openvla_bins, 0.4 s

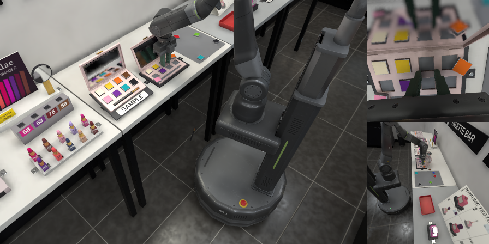R -86 -289 1315, -2 65 76, 64 -57 50, 26. Camera 1708, 1 -64 -77

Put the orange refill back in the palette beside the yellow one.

128 122 121 128 133 133 59
